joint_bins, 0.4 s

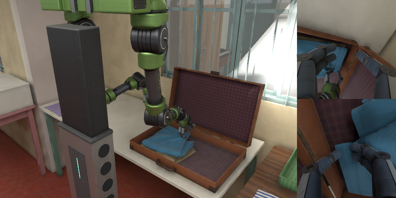R joints -18 5 69 -42 -29 -125, 572 -105 838, 24 1 -97, -96 12 -24, 20, tips 0 -19 145, 12 18 147, -12 18 146. L joints -13 -8 112 -22 -55 -148, 524 157 1010, 25 -2 -97, 95 22 24, 42, tips 0 30 145, 12 -29 147, -12 -29 146. Torso joints 797. Base. Camera -662 -854 1699, 69 60 -39, 65 -76 -2

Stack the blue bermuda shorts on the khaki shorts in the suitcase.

140 122 137 139 130 114 40 128 128 128 128 128 128 128 128 128 128 128 136 124 119 129 85 128 128 128 128 128 128 128 128 128 128 128 128 128
